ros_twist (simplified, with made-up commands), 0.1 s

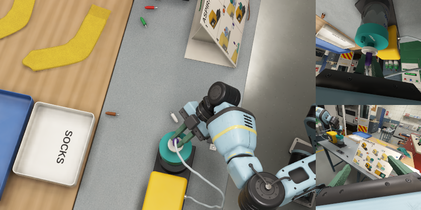R 309 -339 374, 72 63 -29, 69 -61 39, 110. L 530 409 211, 37 64 -67, -86 51 2, 18. Base. Camera 381 831 1638, 16 -33 -93, -90 -43 -1

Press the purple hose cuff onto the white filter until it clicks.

right_twist: {linear: {x: 0.000, y: 0.000, z: 0.000}, angular: {x: 0.00, y: 0.00, z: 0.00}}
right_gripper: {position: 0.110}
left_twist: {linear: {x: -0.001, y: -0.002, z: -0.027}, angular: {x: 0.00, y: 0.00, z: 0.00}}
left_gripper: {position: 0.008}
cmd_vel: {linear: {x: 0.000, y: 0.000}, angular: {z: 0.00}}
